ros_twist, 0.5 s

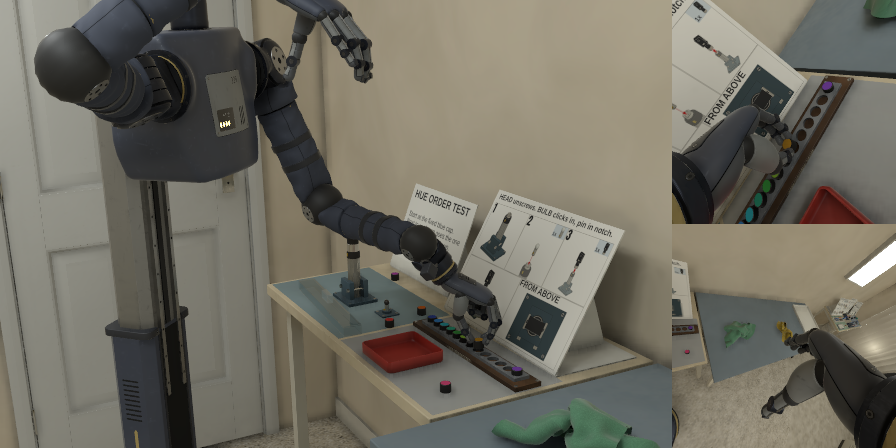R 449 -284 604, 0 0 -100, 100 0 0, 96, tips 15 -12 123, 21 106 124, 4 106 125, -13 107 122, -28 104 102. L 557 152 43, 3 1 -100, -96 -28 -3, 12, tips 15 -36 123, 23 -64 125, 5 -62 124, -10 -42 56, -22 -42 51. Base. Camera 944 -1421 705, -38 89 -25, 92 39 -4

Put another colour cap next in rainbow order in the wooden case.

right_twist: {linear: {x: 0.000, y: 0.000, z: 0.000}, angular: {x: 0.00, y: 0.00, z: 0.00}}
right_gripper: {position: 0.096}
right_thumb: {thumb_x: 0.000, thumb_y: 0.000, thumb_z: 0.000}
right_index: {index_x: 0.000, index_y: 0.000, index_z: 0.000}
right_middle: {middle_x: 0.000, middle_y: 0.000, middle_z: 0.000}
right_ring: {ring_x: 0.000, ring_y: 0.000, ring_z: 0.000}
right_little: {little_x: 0.000, little_y: 0.000, little_z: 0.000}
left_twist: {linear: {x: -0.001, y: 0.001, z: -0.009}, angular: {x: 0.00, y: 0.00, z: 0.00}}
left_gripper: {position: 0.000}
left_thumb: {thumb_x: 0.000, thumb_y: 0.000, thumb_z: 0.000}
left_index: {index_x: 0.000, index_y: 0.000, index_z: 0.000}
left_middle: {middle_x: 0.000, middle_y: 0.000, middle_z: 0.000}
left_ring: {ring_x: 0.000, ring_y: 0.000, ring_z: 0.000}
left_little: {little_x: 0.000, little_y: 0.000, little_z: 0.000}
cmd_vel: {linear: {x: 0.000, y: 0.000}, angular: {z: 0.000}}
